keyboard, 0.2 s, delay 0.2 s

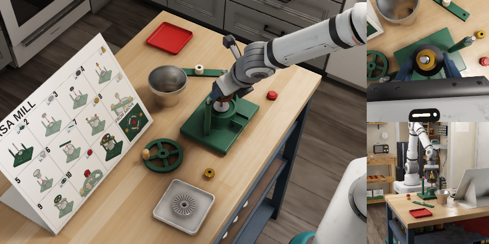R 102 984 928, -30 87 40, 80 0 60, 54. Base. Camera 1116, 0 77 64, 100 0 0

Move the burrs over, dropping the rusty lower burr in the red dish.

> r37 x12
